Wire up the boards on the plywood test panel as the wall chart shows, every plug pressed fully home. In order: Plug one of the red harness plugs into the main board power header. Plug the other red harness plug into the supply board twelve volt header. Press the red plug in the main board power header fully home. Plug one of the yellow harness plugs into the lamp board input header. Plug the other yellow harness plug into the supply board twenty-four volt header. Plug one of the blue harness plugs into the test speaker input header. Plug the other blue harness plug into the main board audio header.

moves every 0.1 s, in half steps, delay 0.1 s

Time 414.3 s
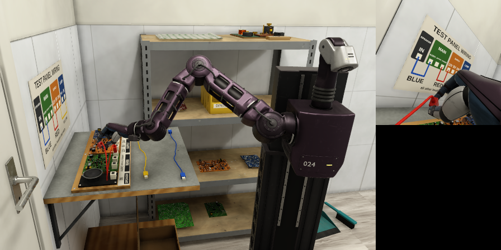C522 R429607476431572496437442551005t512527605i513552605m505538553r492536547l482535543e513548501

R504502611456542514500t501513496i502488496e524544570
R505502619455544512500t501511496i502489496e528538562
R505502623455542512500t501510497i502490497e530530552
R506508625458540513500t501509497i501491497e533550560
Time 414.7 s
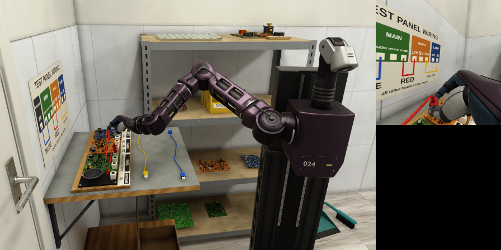C522 R429608500423564496461459583005t512527605i513552606m505538553r492536547l482535543e518556516

R505522619460538512500t501508498i501493498m500500501r500500501e530564557
R504550583467532509500t501507498r500499501l500500501
R501570540474526506500t501508498m500500502r500499502
R500568506486516503500t501509498i501491498
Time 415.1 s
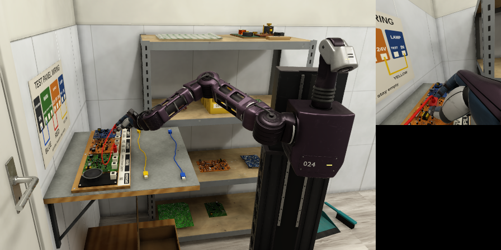C522 R430614521418557499486481597006t512527605i513552606m505538554r492536548l482535543e524567526

R501552497t501508498i501492498e488548503
R503528497498502501500t501507498m500500501l501499501
R504508498
hold
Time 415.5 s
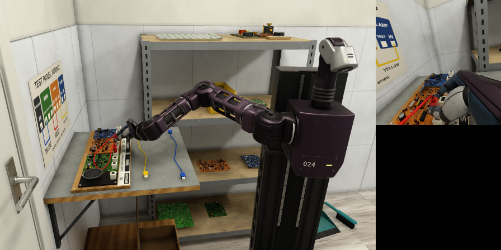C522 R429624522417556501491486599006t512527605i513552606m505537555r492535549l482534544e522576527

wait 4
R501498497
hold
hold
R501498497
hold
hold
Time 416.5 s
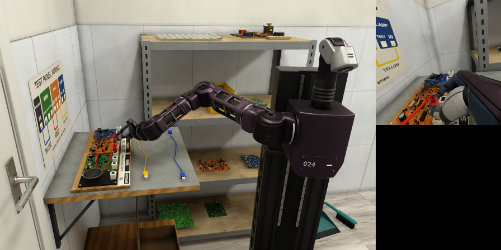C522 R429623522417556501491486599006t512527605i513552606m505537555r492535549l482534545e522576527

hold
R502498499498500496500
R502496499494500492500
R502494499488498487500
R502494499485498485500
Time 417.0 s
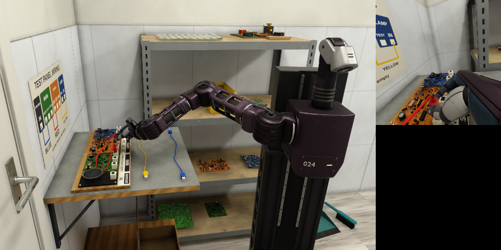C522 R429623522419559500491488599006t512527605i513552606m505537555r492535549l482534545e522575527

R502496499484498483500
R500496500484500481500
R501496502484498481500
R500494500484498483500
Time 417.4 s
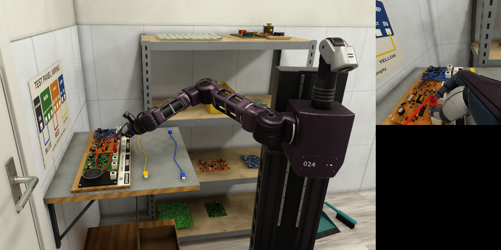C522 R429623522426567492489500599006t512527605i513552606m505537555r492535549l482534545e523573527

R503494501488498486500
R502496499491500489500
R502498499495500493500
hold
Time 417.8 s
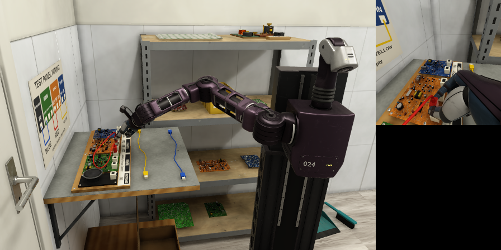C522 R430623522434574485489510599006t512527605i513552606m505537555r492535549l482534545e523571527

hold
hold
R501500497503502501500
R501502497
R501506497
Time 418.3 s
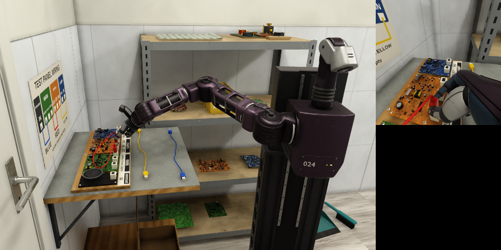C522 R430623522435574485489511599006t512527605i513552606m505537555r492535549l482534545e523571527

R503508497
R503506497
R501506497
R501506497
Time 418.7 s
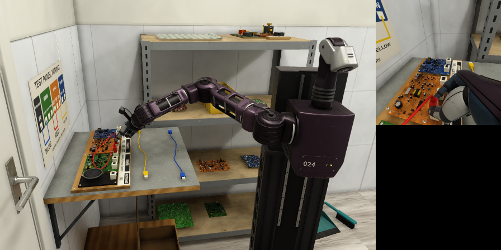C522 R429624522435574485490510599006t512527605i513552606m505537555r492535549l482534545e522572527

hold
R501504497
Rt501509498i501490497
R501502497t501510498i501489497m500500499r500500499l500501499
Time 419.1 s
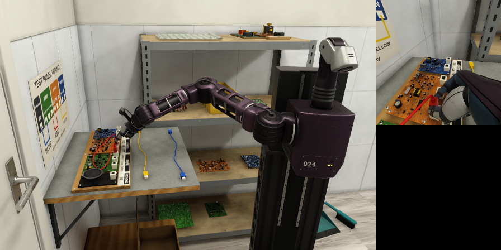C522 R429625522435574485490510599006t513527605i514552606m505537555r492535549l482534545e522572526

Rt500511497i501488496
Rt500512496i501487495m500500498r500501498
Rt502524491i504476489m500500499r500500499
Rt505538479i508464477m500500501
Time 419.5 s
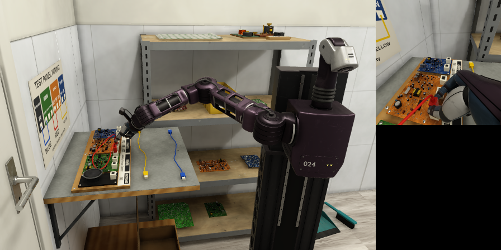C522 R429625522434574485490510599005t513527605i513552606m505537554r492535548l482535544e522572526

R503502497502500499500t507545470i511459468m500500501
R502504495504500500500i510459468m500500499r500501499
R502506495t507543471l500500499
Rt506540473i511456466
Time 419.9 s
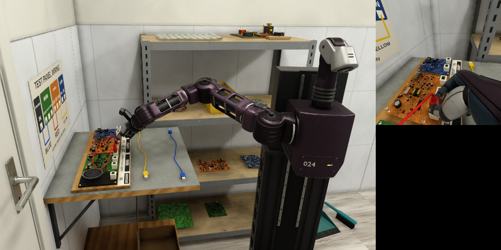C522 R430625522434574486490509599002t513531604i513553605m505537554r492535548l482535544e522572526

Rt504535477i512452464
Rt502530480i512449463
hold
hold
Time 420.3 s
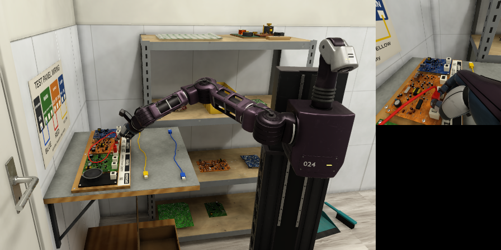C522 R430626522434574487490508599000t515538601i512560606m505537553r492536547l482535543e522572526

hold
Rt501528481i512448462
hold
hold
R501500493t500528482
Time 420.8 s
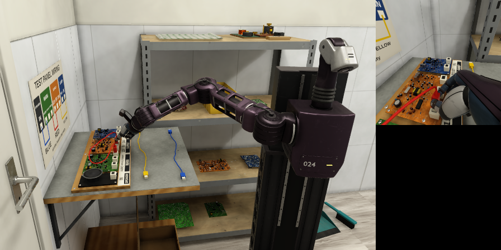C522 R430626522434574487490508599000t515538601i512560605m505537553r492536547l482535543e522573526

R502498488497502499500
R501502487502500499500
R502508488507500501500
R501512491509500501500
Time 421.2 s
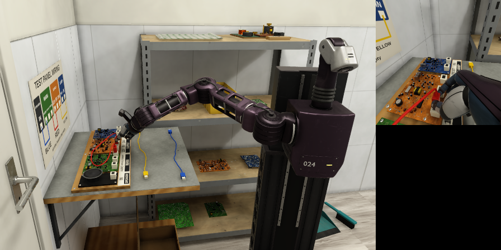C522 R430626521434574488490508599000t513537602i513560605m505537553r492536547l482535543e521572526

R501514491506500500500
R499514492504500500500
R501516491504498500500
R498518490506498500500t502528483
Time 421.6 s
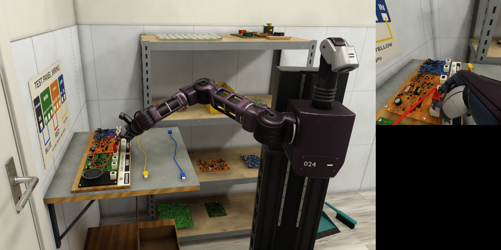C522 R430627520433574492491502600000t513538601i513560605m505537553r492536547l482535543e520573525

R498520490506500500500
R498520490506500500500
R498518490504500500500
R501516491
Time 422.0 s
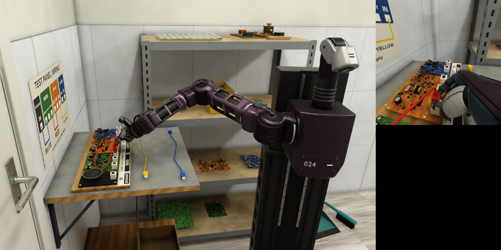C522 R430628520432574496491497600000t513537602i513560605m505537553r492536547l482535543e519573524

Rt506533474i510450469
R500514494
hold
Rt504530477
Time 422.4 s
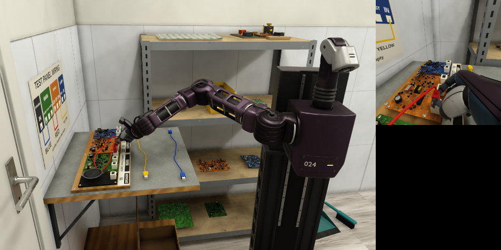C522 R430629519432573496491496599000t515540600i513562605m505537553r492536547l482535543e518574523

hold
Rt503528479i510447468
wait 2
R498512496499500498500
R498512494502500499500
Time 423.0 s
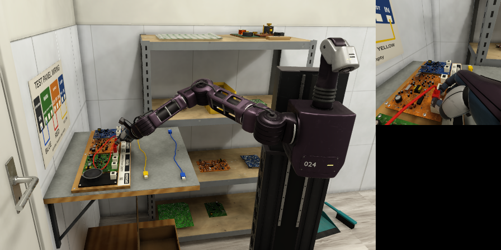C522 R430629519432573497490496599000t515541600i513563605m505537553r492536547l482535543e518574523

R498512494504500498500
R498514494
hold
R498514496499498498500
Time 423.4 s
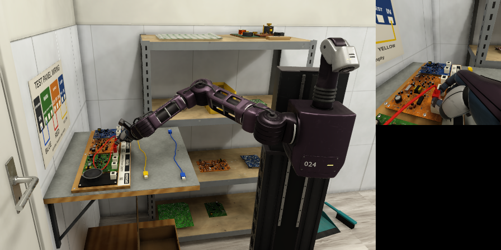C522 R430629519432573499491493599000t515541600i513563605m505537553r492536547l482535543e517574522

hold
hold
R500508496498500501500
R501504497500500500500t502522486i507456480
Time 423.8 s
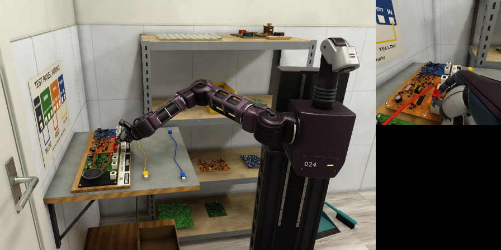C522 R430629519432573499490492599000t516541600i513563605m505537553r492536547l482535543e517574522

R501502497t500508496i501483497
Rt500499500i500501500
R501502497t500498500i500504500
Rt500498500i500504500
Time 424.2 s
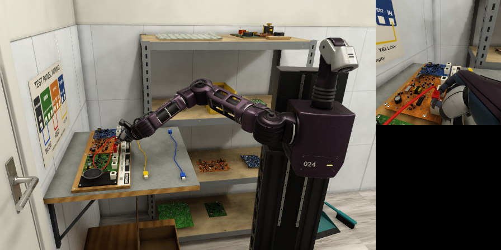C522 R430629519432573500490491599000t516538601i513564605m505537553r492536547l482535543e518573523

Rt500498500
R504498498
Ri500498500
Rt499491502i500495500m500499502r500500501l500500501
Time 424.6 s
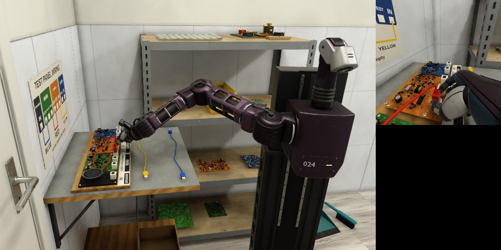C522 R430629519432573499490492599003t515536601i513567605m505537553r492536547l482535543e518573523

Rt498486503i500494500m500500505r500500503l501498502
Rt498483503i500497500m500499506r500499504l500498504
R502498499t498487502m500499506r500497504l500499503
R502498499t499492501i500498500m500500505r500498505l500500502
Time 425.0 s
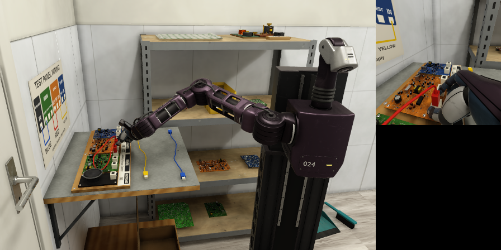C522 R430629519432573499490492599015t514523604i513564606m505537558r492536550l482533546e518573523

R501498502l500501503
Rt500498500
R501500502i500498499r500500502l500500501
R501498502t500499500i500499500l501499502
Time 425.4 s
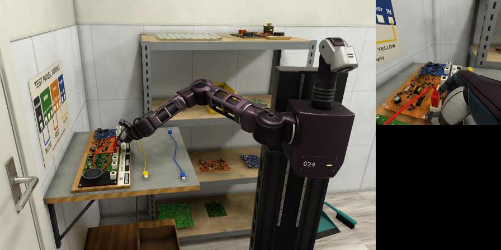C522 R430629520432573499490492599020t513517604i513563606m505537562r492534554l482534549e518573523

R502498504i500501500
Ri500501500l500500501
R503498503
hold
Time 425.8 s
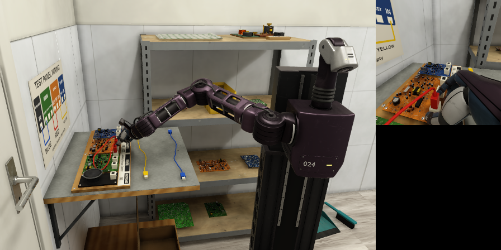C522 R429629521432573499490492599021t513517604i513563605m505537562r492534556l482533550e518573523

hold
hold
R516490502
R533478502
R549460493
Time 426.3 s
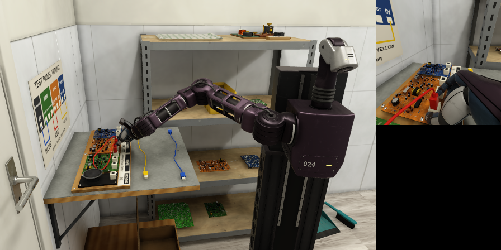C522 R430628521432573499490492599021t513517604i513563605m505537562r492534556l482533550e519573524

R554450474e531458511
R541444453e515450494
R526444437e497438471
R513454441e489440461
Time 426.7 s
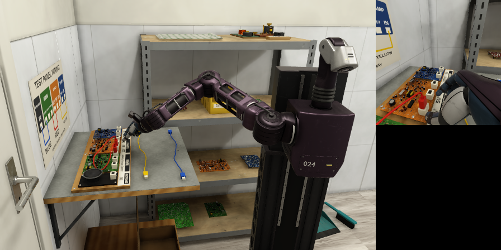C522 R440619517432573499490492599021t513517604i513563605m505537562r492534556l482533550e525565526

R509468453e489448463
R506482474e493472477
hold
hold
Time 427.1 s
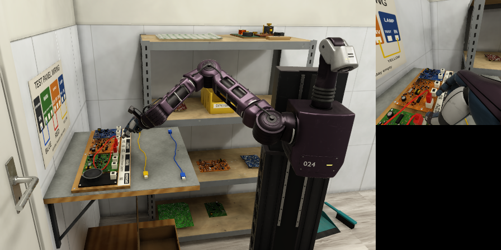C522 R442612508432573499490492599021t513517604i513563605m505537562r492534556l482533550e523554520

hold
B502501495
B510502482
B520504464
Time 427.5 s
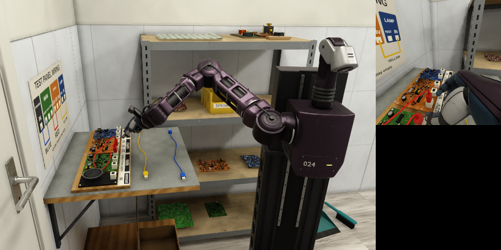C522 R442612508432573499491492599021t513517604i513563605m505537562r492534556l482533550e524554520

B529506447
B533507439
B534506437
B529505445
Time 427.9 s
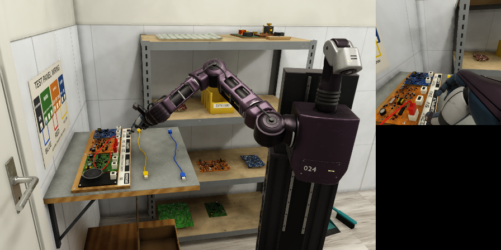C522 R448612520433573509504492600021t513517604i513563605m505537562r492534556l482533550e531554521

B522504457
B512503477
hold
hold
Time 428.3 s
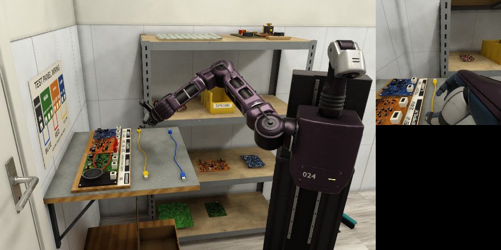C522 R455612531434573517517492598021t513517604i513563605m505537562r492534556l482533550e537554521

hold
hold
hold
R492504481501496502500
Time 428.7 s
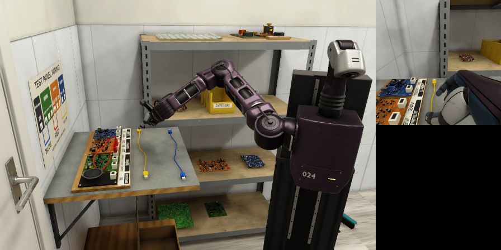C522 R455612531434573517516492598021t513517604i513563605m505537562r492534556l482533550e537554521

R482510466499490503500
R469518446500480504500
R461520432499474507500
R457522422499470509500
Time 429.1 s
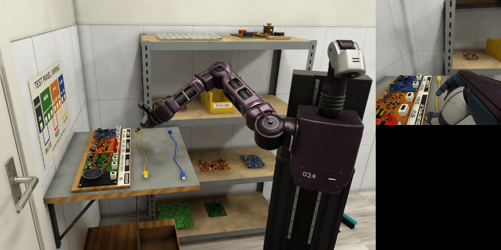C522 R451614525432572512510493599021t513517604i513563605m505537562r492534556l482533550e534556520

R458522424499472509500
R466524438499478507500
R475522456500486504500
R488512477
